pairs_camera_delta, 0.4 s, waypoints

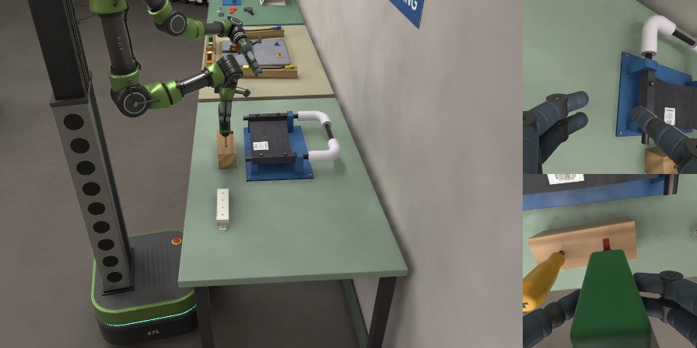R -138 -209 1793, -12 83 55, 5 56 -83, 35, tips 0 -26 128, 12 26 130, -12 26 130. L -15 -459 2124, 49 86 13, 5 12 -99, 41, tips 0 30 145, 12 -29 146, -12 -29 146. Base. Camera 1049, -1 -82 -57

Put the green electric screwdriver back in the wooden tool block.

R: position x=-1 y=+19 z=+14 rotation rx=+0.1 ry=+0.1 rz=-0.1 grip=-15 thumb thumb_x=+0 thumb_y=+19 thumb_z=-10 index index_x=+0 index_y=-17 index_z=-7 middle middle_x=+0 middle_y=-17 middle_z=-8 | L: rotation rx=+0.1 ry=+0.0 rz=+0.0 grip=+1 thumb thumb_x=+0 thumb_y=+0 thumb_z=+0 index index_x=+0 index_y=+0 index_z=+0 middle middle_x=+0 middle_y=+0 middle_z=+0 | base forward=+0 left=+0 turn_left=+0.0
